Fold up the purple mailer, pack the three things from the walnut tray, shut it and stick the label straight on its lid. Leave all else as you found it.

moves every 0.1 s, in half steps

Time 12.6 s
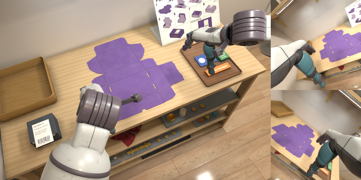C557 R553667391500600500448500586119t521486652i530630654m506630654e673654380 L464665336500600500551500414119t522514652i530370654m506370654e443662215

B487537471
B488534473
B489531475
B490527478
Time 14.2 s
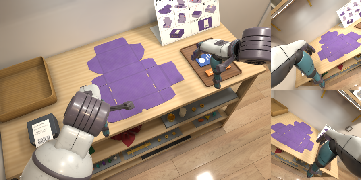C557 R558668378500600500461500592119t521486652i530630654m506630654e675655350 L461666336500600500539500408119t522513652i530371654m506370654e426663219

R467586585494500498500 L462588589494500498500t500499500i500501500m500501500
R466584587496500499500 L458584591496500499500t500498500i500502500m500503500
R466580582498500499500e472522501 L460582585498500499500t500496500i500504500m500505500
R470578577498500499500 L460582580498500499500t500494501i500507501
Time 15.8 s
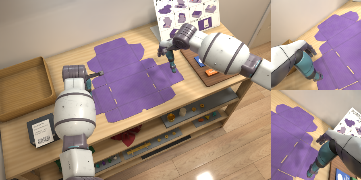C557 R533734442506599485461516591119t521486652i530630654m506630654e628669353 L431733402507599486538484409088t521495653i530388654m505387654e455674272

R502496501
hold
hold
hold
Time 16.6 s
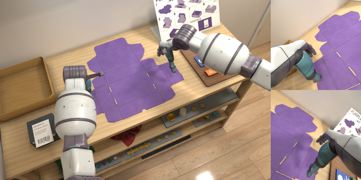C557 R533734442505599487461514591119t521486652i530630654m506630654e628669353 L430732402505599487538486409091t521498653i530387654m506386654e455674272

L500500503
hold
hold
hold
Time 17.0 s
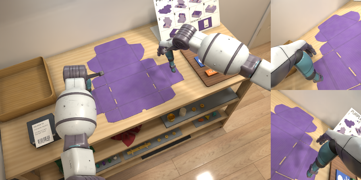C557 R533734442505599487461514591119t521486652i530630654m506630654e628669353 L430733403505599487538486409091t521498653i530387654m506386654e456674272

R510538497 L500524497
R518574499503502500500 L500548497
R517576498 L500554497
R504540501 L499532502
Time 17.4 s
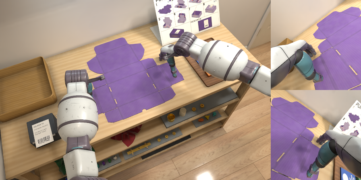C557 R536745442506599487462514591119t521486652i530630654m506630654e629674351 L430740402506599487538486409091t521498653i530387654m506386654e457677273

R500518500 L500518500
R501522496 L502522497
R501522496 L502516497
R501520498
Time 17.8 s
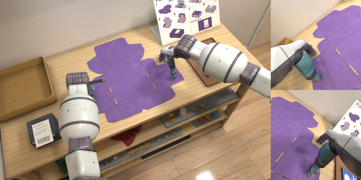C557 R535746442505599490462511592119t521486652i530630654m505631654e628675350 L430742402505599488538487409091t521498653i530387654m506385654e458678273

Lm500502500
Lm500502501
R502516497m501499502 L500508500i500499501
R507510488 L503506490
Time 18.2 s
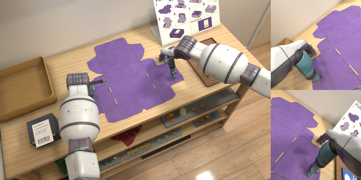C557 R535746442504600491462510592119t521486652i530630654m505632653e630675350 L431743402505599489538488409092t521498653i530387654m506385654e458678272

R513504472m501498502e526498502 L510506473
R523504445490500497500m501495502 L522506447
R534504421m500492502 L531506421494498498500m501503501
R541506408m500492502 L538504409e460526413
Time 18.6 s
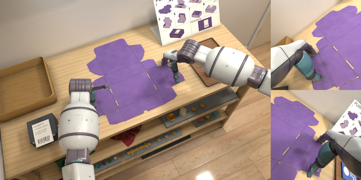C557 R539745432505599490462511592119t521486652i530630654m506635654e640677348 L434743393504599489539488409093t521498653i530384655m506385655e453683260

R541506408490500497500m500491502 L538504409494500495500i500503500e462518414
R540508413m500492501 L537504410m500502500
R538510411490500497500 L536506412494500495500
R540510410491500496500e564508480 L537504410492500497500
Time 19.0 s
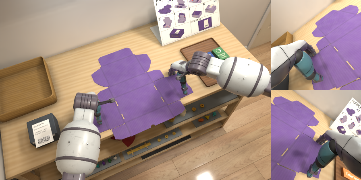C557 R547745414505599489462512592119t521486652i530630654m506630655e656681344 L442742374505599488539487409091t521498653i530386655m506387655e445687242

R540510413491500496500e558504483 L536504415492500497500
R530510433e542502487 L527504433
R519510457 L515506459
R510510480m499497500 L508506483m499500500
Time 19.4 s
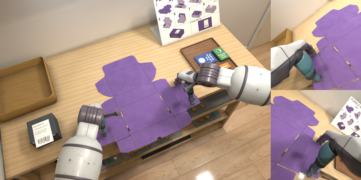C557 R553745400506599488462513591119t521486652i530630654m506629655e666682341 L448742360506599486539485409091t521498653i530386655m506388655e442688230

L502506494i501501499
R502512497 Lm499499500
hold
R503508500493502500500m500497501 L498500499497502500500i500501500
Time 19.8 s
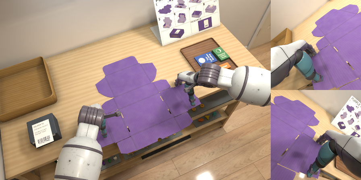C557 R553745400506599487462514591119t521486652i530630654m506629654e667682341 L449742360506599486539484409091t521498653i531387654m506386654e442688229

R501490508480508510500m500497501 L492478504502516511500
R501472518469514522500 L489454504509530524500i500500501
R503456527464520528500m500498501 L508446496515538531500m501500500
R503450527466520529500m500502500 L534460478513538532500i499499501
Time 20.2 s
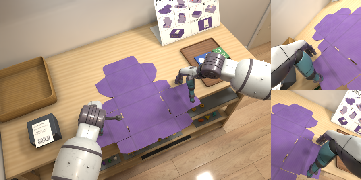C557 R552740402492595471467525591119t521486652i530630654m506627655e668681341 L447735360490599492524494403091t521498653i530387655m505386655e438685226

R500454527467520531500m500503500 L552482467513538532500
R496458532469520529500 L559498461516538532500
R491466538469520529500 L560510462515540531500e487494443
R488472543469520529500 L560512462513540532500e491494448
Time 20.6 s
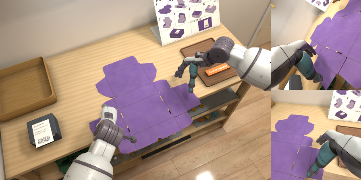C557 R551730408467582454473539588119t521486652i530630654m506630655e667681341 L458732353466594509496508400091t521498653i529386655m506386655e435683215

R485482546467520531500 L557512463513538532500e493496452
R483488547469520532500 L559512464515538531500
R481494546470522530500 L558510466515540531500
R479496545470522530500 L558508469515540534500
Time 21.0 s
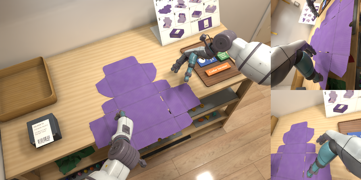C557 R546726417444561444476553581119t521486652i530630654m506630655e660684341 L469734347450582530466513407091t521498653i529386655m506386655e434683205

R481500546469520529500 L559508471515538534500
R481504546469520529500 L561512475515538531500
R481504546469522529500 L560514482515540531500
R482508544470522527500 L563516489513540532500
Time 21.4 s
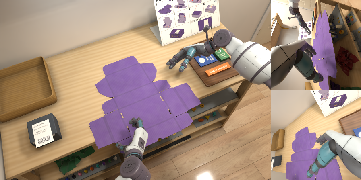C557 R541725427425533442474565571119t521486652i530630654m506630655e649687341 L481734343444564553439511422091t521498653i529386655m506386655e435684199

R483514542470520527500 L565520496513538532500
R482518541470520530500 L565518506516538532500
R485530536470522530500 L564524510516540532500
R489536532471520526500 L559524511513538530500
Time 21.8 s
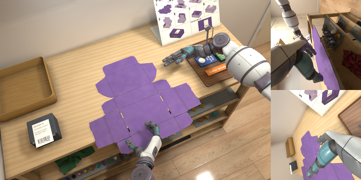C557 R537727435414504450469574560119t521486652i530630654m506630655e636689342 L495737344449544574418501442091t521498653i529386655m506386655e438688198

R494526518481514516500 L540530507508524519500e509512512
R498508506492506507500 L514536501e510514503
L502536497e514518495
L501532496
